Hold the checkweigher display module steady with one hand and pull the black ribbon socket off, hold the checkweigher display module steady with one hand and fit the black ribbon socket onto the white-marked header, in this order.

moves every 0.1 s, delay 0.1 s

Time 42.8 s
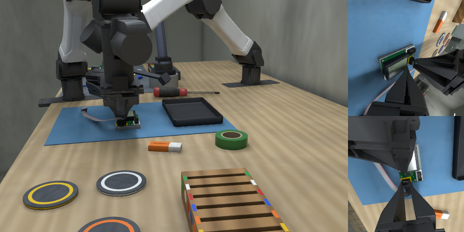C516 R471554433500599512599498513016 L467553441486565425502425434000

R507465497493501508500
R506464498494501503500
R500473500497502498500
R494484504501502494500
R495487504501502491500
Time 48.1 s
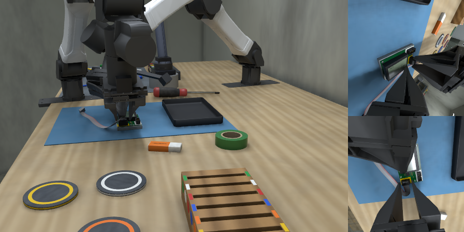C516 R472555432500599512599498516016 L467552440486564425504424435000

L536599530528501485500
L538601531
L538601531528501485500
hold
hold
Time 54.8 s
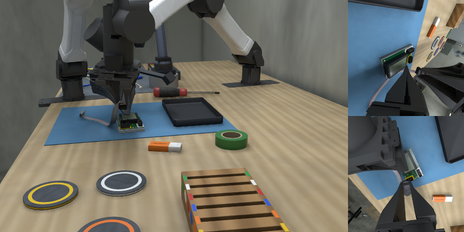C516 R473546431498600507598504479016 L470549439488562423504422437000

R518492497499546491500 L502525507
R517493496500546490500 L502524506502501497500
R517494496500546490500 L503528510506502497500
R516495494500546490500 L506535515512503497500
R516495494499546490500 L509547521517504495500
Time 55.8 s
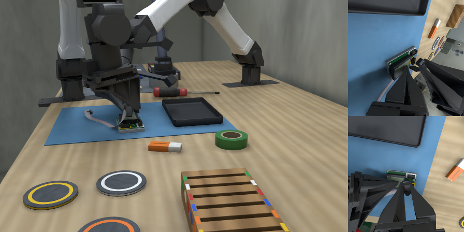C516 R479549433515599505538498408016 L470552439488561422504422438000

R508508491501523495500
R505517494503515498500
R503516497
hold
R502512500
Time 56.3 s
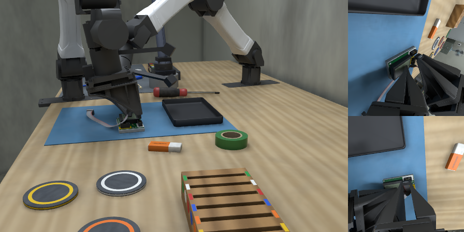C516 R480552431518598502517499401016 L470552439488561422504422438000

hold
R502510501503502499500
R501509501
R499508498501501501500
R497507495498501502500
R497506494
hold
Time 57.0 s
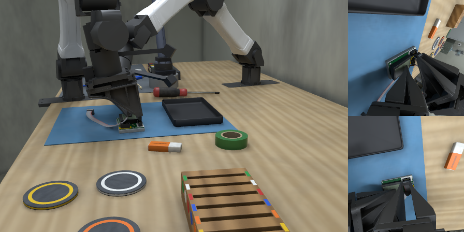C516 R481552431519598501516498401016 L470552439488561422504422438000

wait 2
R498511500501500502500
R499514503504500502500
R499515504
R498516503504500503500
R496521503503500504500
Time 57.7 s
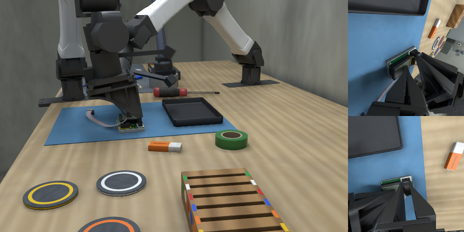C516 R481553431518598502516499401016 L470552439488561422504422438000

R493528503503500506500
R490536503503501508500
R488543504502501510500
R486549505502501512500
R484555506502501514500
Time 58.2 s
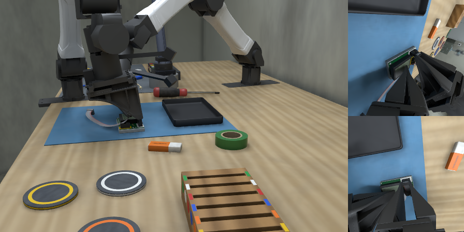C516 R481554431518598501516498401016 L470552439488561422504422438000

R484554506
R485550505
R489534503501501510500
R495516500499501505500
R500498497497501500500
R505482495495500496500
R506480494495500495500
R506480494
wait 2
R506482494495500496512
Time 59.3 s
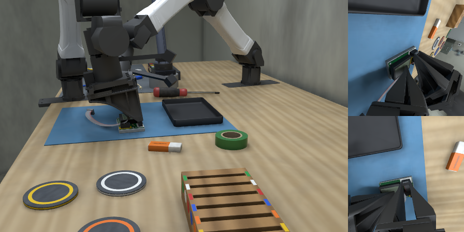C516 R481554431519598501516498401016 L470552439488561422504422438000

hold
hold
hold
R505480495 L507538520514503495500
R503473497496500497500 L497500508504502501500
R502463497 L492479501499501505500
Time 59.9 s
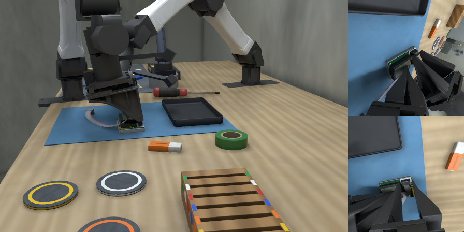C516 R481554430519598500516497401028 L470552439488561422504422438000

R501450497496499498500 L492475500498501505500
R499443495498499499500 L496475504499501504500
R496444494502499501500 L504476513501500502500
R492449495505499502500 L511472524502500500500
R488457498 L518462535
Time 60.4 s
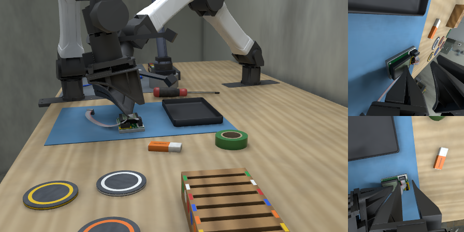C516 R482539427521598496516493402028 L471550440488561421504421439000

R486472502 L522455544
L524450549
R492502510 L524451548
L525457543
L523469534
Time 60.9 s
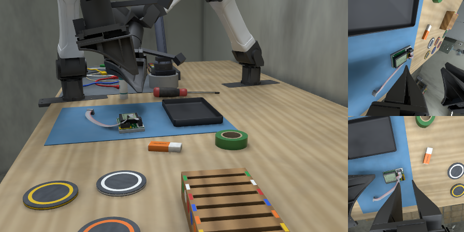C516 R479529425519598499516495401028 L477536454486562423503422437000

hold
hold
hold
L509497507
hold
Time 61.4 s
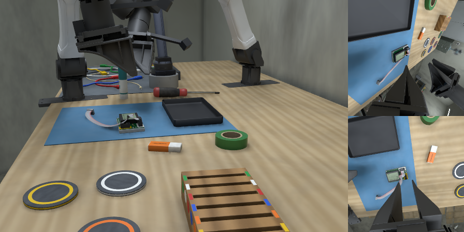C516 R479529426518598500516497401028 L481532459486562423504422437000

hold
hold
hold
hold
hold
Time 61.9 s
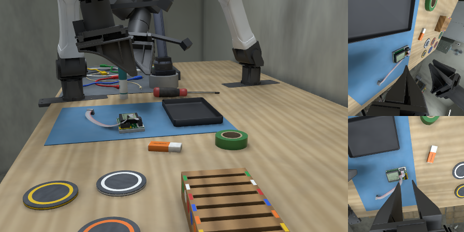C516 R479529426518598500516497401028 L481532459487562423504423437000

hold
hold
hold
hold
hold
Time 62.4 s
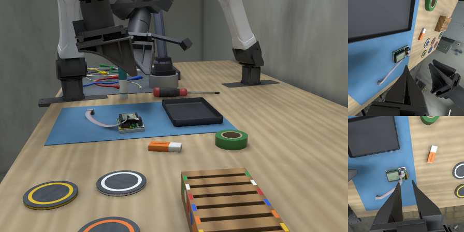C516 R479529426518598500516497401028 L481532459487562423504423437000

done
